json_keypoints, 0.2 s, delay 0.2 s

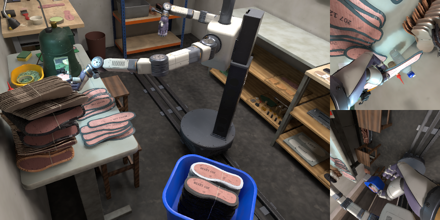R 535 -113 913, -42 91 2, 12 8 -99, 46, tips 15 16 125, 21 77 126, 4 77 126, -13 78 122, -27 80 109. L 658 781 908, 74 67 8, 2 -13 99, 0, tips 14 -36 124, 20 -51 125, 4 -51 124, -12 -48 122, -28 -49 110. Base. Camera -268 1544 1706, 30 -70 -65, -89 -44 6
{"right": {"points": [585.3, -222.3, 910.7, 531.3, -115.8, 946.1, 539.0, -110.7, 880.5], "thumb": [15.3, 16.1, 124.7], "index": [21.1, 77.3, 125.6], "middle": [4.2, 77.3, 125.6], "ring": [-12.7, 78.1, 121.7], "little": [-27.3, 80.3, 109.0]}, "left": {"points": [569.2, 700.8, 898.4, 658.3, 779.5, 917.7, 658.0, 782.2, 897.9], "thumb": [14.4, -35.8, 124.4], "index": [20.5, -50.8, 125.5], "middle": [3.9, -50.9, 123.6], "ring": [-12.4, -47.6, 122.1], "little": [-27.9, -49.1, 109.6]}, "base": [0.0, 0.0, 0.000]}

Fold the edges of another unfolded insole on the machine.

{"right": {"points": [585.4, -222.2, 910.5, 531.5, -115.7, 945.7, 539.1, -110.7, 880.3], "thumb": [15.4, 16.1, 124.8], "index": [21.1, 77.5, 125.7], "middle": [4.3, 77.5, 125.7], "ring": [-12.9, 78.2, 121.1], "little": [-27.3, 80.4, 109.0]}, "left": {"points": [558.0, 708.6, 898.4, 657.8, 773.3, 917.7, 657.8, 776.0, 897.9], "thumb": [15.2, -47.7, 120.3], "index": [19.9, -41.5, 121.8], "middle": [4.0, -50.5, 123.4], "ring": [-12.3, -45.9, 120.8], "little": [-27.7, -49.9, 109.6]}, "base": [0.1, -0.1, 0.000]}
